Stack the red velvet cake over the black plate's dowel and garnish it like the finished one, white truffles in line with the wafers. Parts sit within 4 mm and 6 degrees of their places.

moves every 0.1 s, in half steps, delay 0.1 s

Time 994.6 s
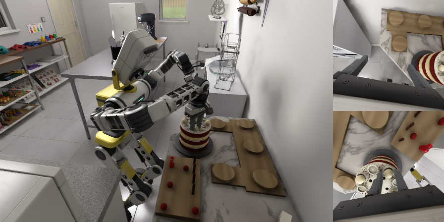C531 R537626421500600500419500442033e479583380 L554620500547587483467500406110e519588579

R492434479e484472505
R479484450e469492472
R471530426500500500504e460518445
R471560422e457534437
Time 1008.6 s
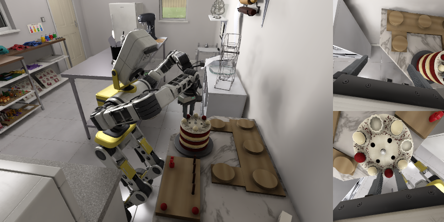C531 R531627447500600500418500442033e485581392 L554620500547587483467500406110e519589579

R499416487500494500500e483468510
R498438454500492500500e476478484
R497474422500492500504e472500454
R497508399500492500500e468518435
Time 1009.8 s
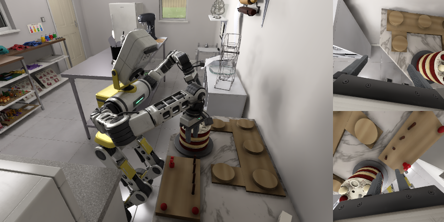C531 R529628393501600500428501431037e464590365 L554620500547587483467500406110e519589579

R498536396500494500500
R498536396500494500500
R496536397498494501500
R496536397497494499500
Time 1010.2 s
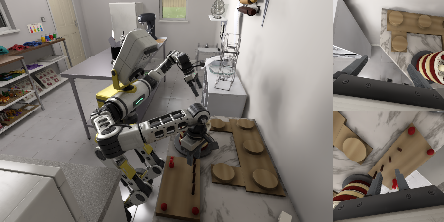C531 R528636371500600501431500428037e459596359 L554620500547587483467500406110e519589579

R498536396499494498500e486518488
R498536396500494500500e496514493
R498536401500494500500e502516496
R497544418499494498500
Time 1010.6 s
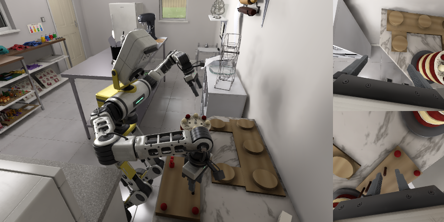C531 R528643351500600501434500425037e457599358 L554620500547587483467500406110e519588579

R499546440497494499500
R499530468
R501510490
hold
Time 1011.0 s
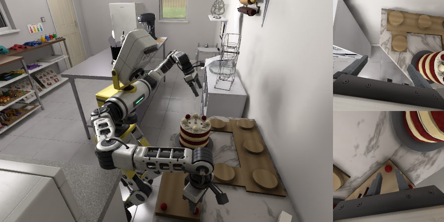C531 R527650340500600500436500423037e457603357 L554620501547587483467500406110e519589579

hold
R501516502
R501532502
R498542501
R498540501
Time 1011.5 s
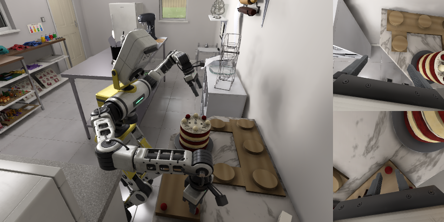C531 R527654340500600500436500423037e457605357 L554620501547587483467500406110e519588579

R500528500
R501516502
R501506502
hold
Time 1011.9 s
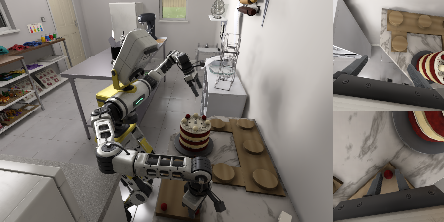C531 R527660340500600500436500423037e457607356 L554620500547587483467500406110e519588579

R500500500500500500486
hold
hold
hold
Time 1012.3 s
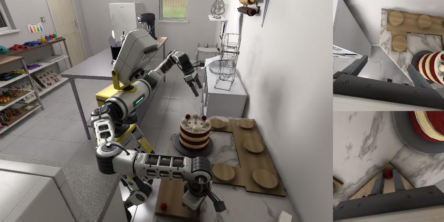C531 R527660340500600500436500423024e457608356 L554620500547587483467500406110e519588579

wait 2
R500488500
R501472502
R504444514
R507424531e508462509
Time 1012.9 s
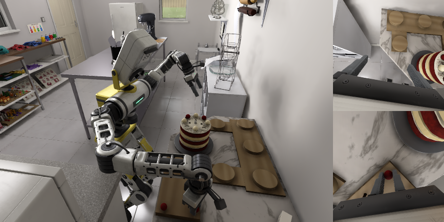C531 R528654341500600500436500423024e457605357 L554620500547587483467500406110e519588579

R514428557e512462512
R519446582e517472513
R522460594e521478515
R524464598e523476519
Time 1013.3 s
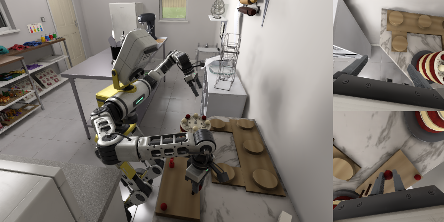C531 R531641357500600499436500423024e460598359 L554620500547587483467500406110e519589579

R524466600
R525466599
R524468598
R524466598
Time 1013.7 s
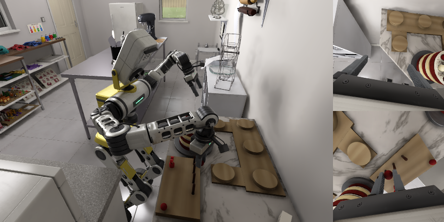C531 R536635376500600499436500423024e465595363 L554620500547587483467500406110e519588579

R522466599e540474539
R522466599e541472545
R524466598e540472551
R524466598503500501500e543476556
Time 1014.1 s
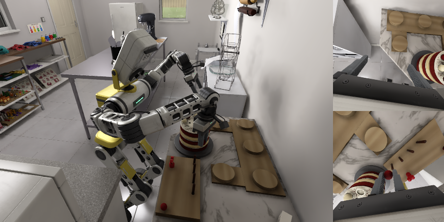C531 R541628397500600499436500423024e474590372 L554620501547587483467500406110e519588579

R525466599e545478562
R523474596e540482562
R518502580e531494547
R515532559
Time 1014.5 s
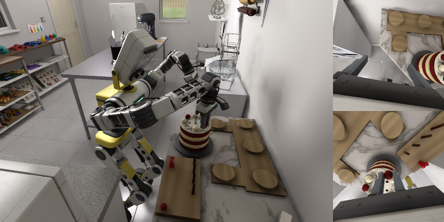C531 R547622420500600500436500423024e485585387 L554620501547587483467500406110e519589579

R509542530
R503534510
R500522500
R499512498
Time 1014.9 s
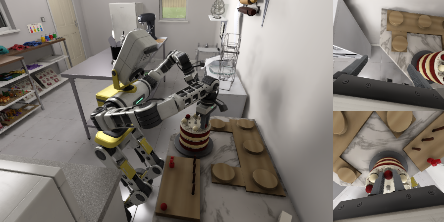C531 R548629424500600500436500423024e487588387 L554620500547587483467500406110e519589579

hold
R500502500
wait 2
R501500497
R501500497500500500509
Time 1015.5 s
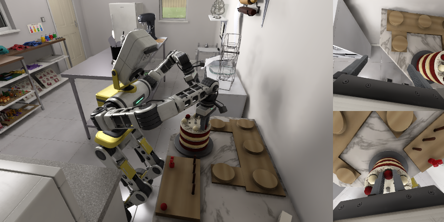C531 R548630424500600500436500423024e487588387 L554620500547587483467500406110e519589579

R502500499
R502496499
R500480500
R497460495
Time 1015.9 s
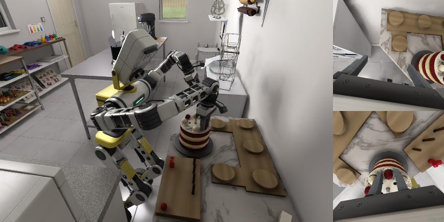C531 R548630423500600500436500423033e487588387 L554620501547587483467500406110e519589579

R483452473500502500500
R467454445500506500500e462476465
R452472421500508500500
R446490411500508500504 L500500500
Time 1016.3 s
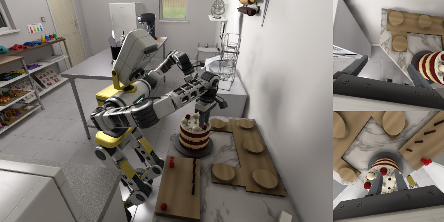C531 R544621417500600500435500424033e483584384 L554620501547587483467500406110e519589579

R444508408500508500500
R444518408500508500500e432514434
R446528411498508501500
R447536413498508501500
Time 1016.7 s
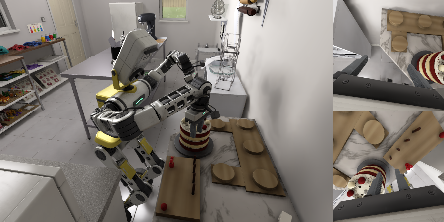C531 R532622398501600501430501429037e469587369 L554620501547587483467500406110e519589579

R448544415501508502500
R448546415501508502500
R449546416498508501500e432530464
R449546416498508501500e433528471
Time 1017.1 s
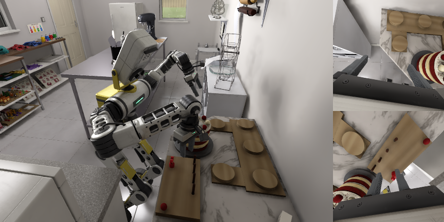C531 R520632377500600501425500433037e450595356 L554620501547587483467500406110e519589579

R449546416500508500500e433530475
R450548413500508500500e434530479
R451548415500508500500
R450546418500508500500
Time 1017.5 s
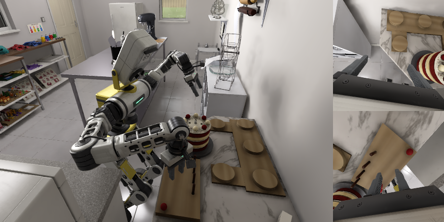C531 R509642359500600500421501438037e436602352 L554620501547587483467500406110e519589579

R454542425498506501500
R463534438498506501500
R479520466
R493506488
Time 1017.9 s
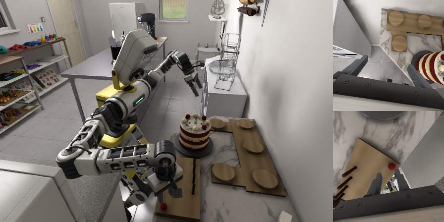C531 R499650344500600500419500442037e428607351 L554620501547587483467500406110e519589579

hold
hold
R501516502
R500532504
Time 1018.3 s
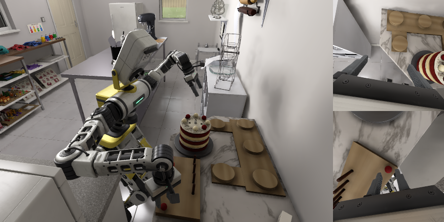C531 R499651344500600500419500442037e428607351 L554620501547587483467500406110e519589579

R499540503
R498538501
R500530500
R500518500
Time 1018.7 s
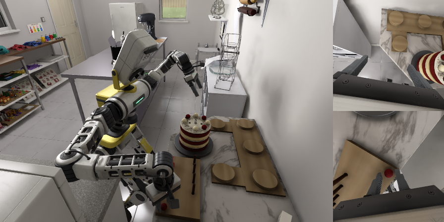C531 R499659344500600500419500442037e428609350 L554620501547587483467500406110e519589579

hold
hold
R500500500500500500486
hold
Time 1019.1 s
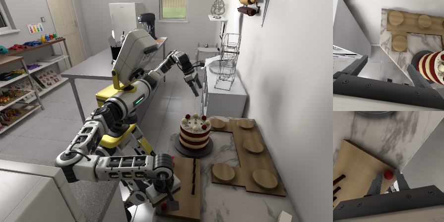C531 R499660344500600500419500442032e427610350 L554620501547587483467500406110e519589579

hold
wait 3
R500488500
R501474506
R511460533e508480502
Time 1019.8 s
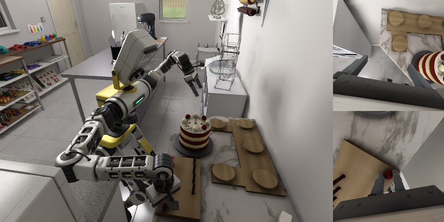C531 R499658344500600500419500442024e428609350 L554620500547587483467500406110e519589579

R522450564
R528444581
R530442587
R530440587
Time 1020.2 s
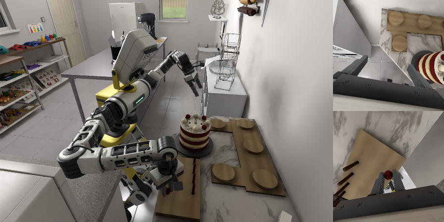C531 R503649356500600500419500442024e432605351 L554620501547587483467500406110e519588579

R530440587
R529442586e548460518
R529442586e551456523
R530440587e553458526
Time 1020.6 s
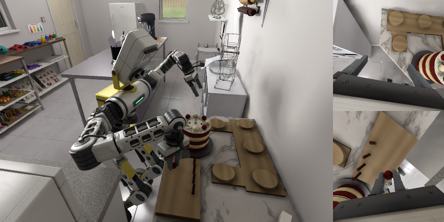C531 R509636374500600500419500442024e442598354 L554620501547587483467500406110e519589579

R530442587e556458531
R531446589e557458536
R530452592e558460542
R532464595e559466546
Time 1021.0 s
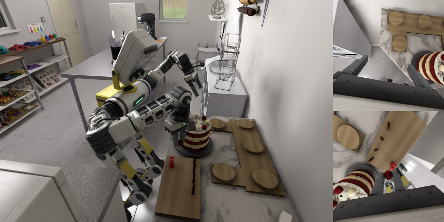C531 R516624393500600500419500442024e455588361 L554620501547587483467500406110e519588579

R534476599e559470551
R535490600e561476554
R534504599e558484554
R527532579e547500539
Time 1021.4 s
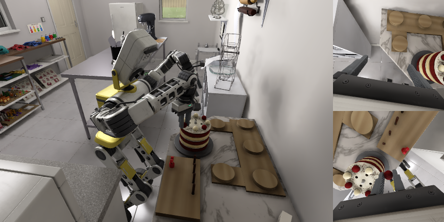C531 R524618417500600500419499442024e471581375 L554620501547587483467500406110e519588579

R519554554e531514521
R510552524
R502536508
R500522500501500497500
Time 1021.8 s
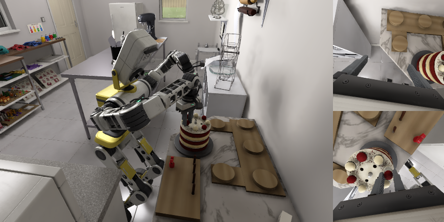C531 R528627427499600500419499442024e476583378 L554620501547587483467500406110e519589579

R499514498
hold
hold
hold
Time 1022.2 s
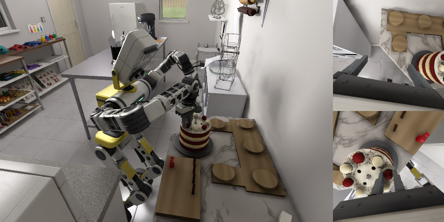C531 R527630427501600500419501442024e476584377 L554620501547587483467500406110e519589579

R502500499500500500509
hold
R500500500
hold
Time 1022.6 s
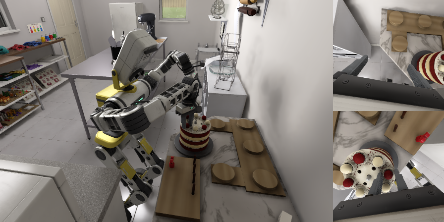C531 R528630427501600500419501442033e476584377 L554620501547587483467500406110e519589579

R500488500
R500470500
R500444500
R500418496e493464519
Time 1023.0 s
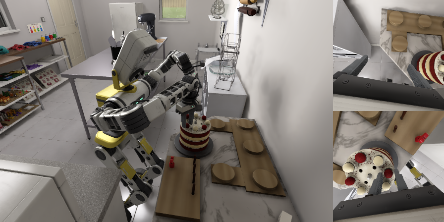C531 R527626427501600500419500442033e476582378 L554620501547587483467500406110e519589579

R504432476
R512484443
R518536419501500502490
R518562414
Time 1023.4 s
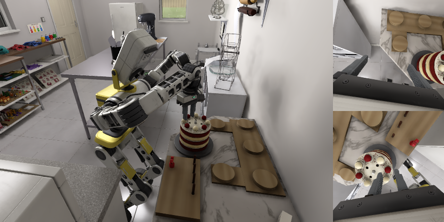C531 R529616421501600500419501442033e474580378 L554620501547587483467500406110e519589579

R516572418e481538460
R517574420
R515572428
R512570446
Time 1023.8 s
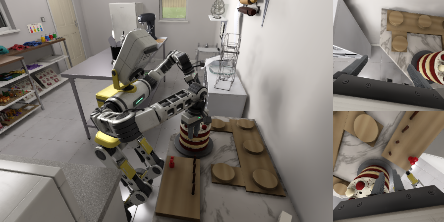C531 R533632401500600501419500442023e469591367 L554620501547587483467500406110e519589579

R506554468
R502526487
hold
hold
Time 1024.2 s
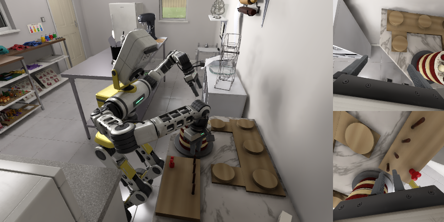C531 R534641395500600500419500442023e469595365 L554620501547587483467500406110e519589579

hold
hold
R501516502
R502532503
R501540502
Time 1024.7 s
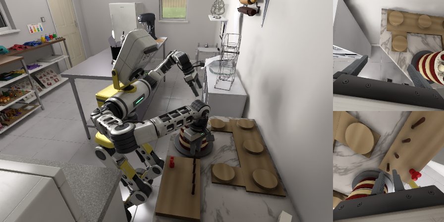C531 R534642396500600500419500442023e469595365 L554620501547587483467500406110e519589579

R502536499e502506499
R500526500e502506499
R500514500e502504499
R500508500
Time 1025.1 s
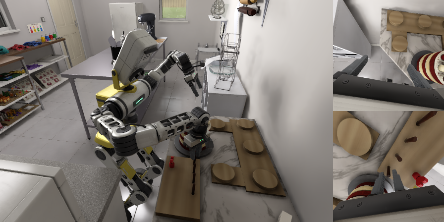C531 R534650396500600500419500442023e469598365 L554620501547587483467500406110e519588579

hold
hold
R500500500498502501487
hold
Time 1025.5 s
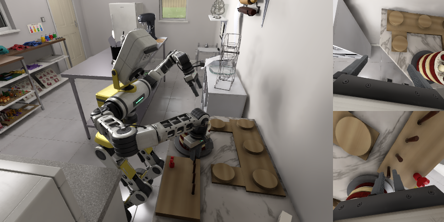C531 R534651396500600500419500442022e469598365 L554620501547587483467500406110e519588579

R500500500500500500500
hold
hold
hold
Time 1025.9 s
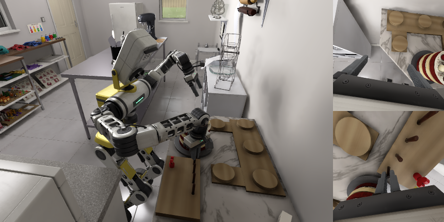C531 R534651396500600500418500442010e469598365 L554620501547587483467500406110e519588579

R500476500
R500450500
R500426500
R500414500
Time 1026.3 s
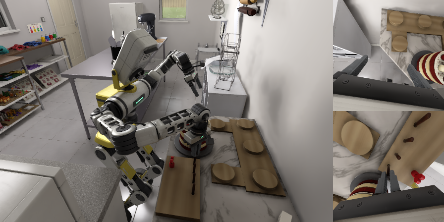C531 R534642396500600500418500442010e469595366 L554620501547587483467500406110e519588579

R500404500e501454521
R499402503
R502402515
R504408530e512448539
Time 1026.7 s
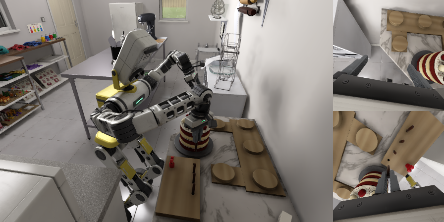C531 R534621397500600500418500442010e470585371 L554620501547587483467500406110e519589579

R507424554e514444550
R509444576e522454555
R513466590e530472557
R514482597e532480556
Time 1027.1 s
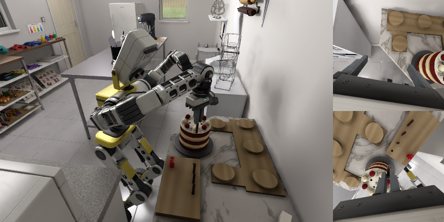C531 R536608409500600500418500442010e473577379 L554620501547587483467500406110e519588579

R514494599
R514500599
R513510598
R511518592e528498553
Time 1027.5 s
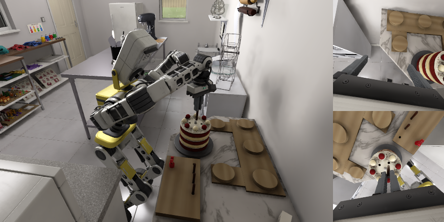C531 R539608433500600500418500442010e482574395 L554620501547587483467500406110e519588579

R509534565e520504532
R505544535e512512509
R503532512
hold
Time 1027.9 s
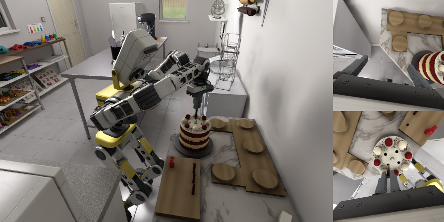C531 R540615443500600500418499442010e485575399 L554620501547587483467500406110e519589579

hold
hold
R499506498
R500512500
R500516500
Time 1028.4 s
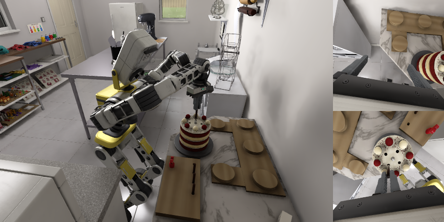C531 R540616443500600500418500442010e486576398 L554620501547587483467500406110e519589579

R500516500
R500518500
R500522500
R500518500
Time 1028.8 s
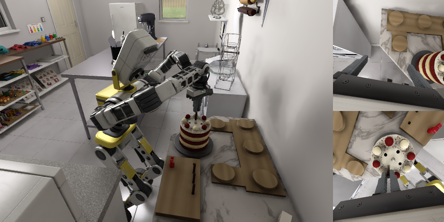C531 R541619443500600500418500442010e486577398 L554620501547587483467500406110e519589579

R499512498
R500506500
hold
hold
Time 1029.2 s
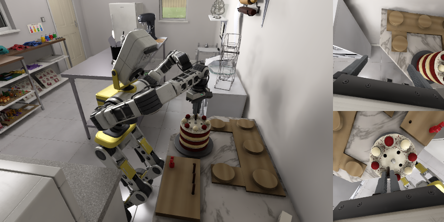C531 R540622443500600500418500442010e486578396 L554620501547587483467500406110e519589579

R500500500
R500500500500500500508
hold
hold
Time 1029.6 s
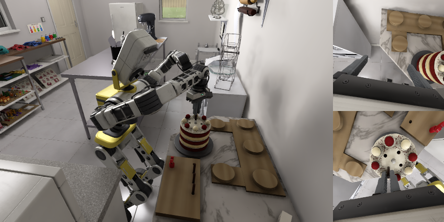C531 R541622443500600500418500442018e487578397 L554620501547587483467500406110e519589579

hold
R500498500
R500482500
R499462498
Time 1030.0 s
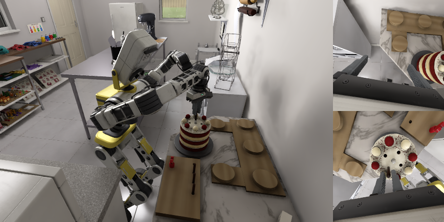C531 R541620443500600500418500442018e486578397 L554620501547587483467500406110e519589579

R497438483e486474508
R495426461e479470501
R491448431e473484472
R486486408500500500504e467502443
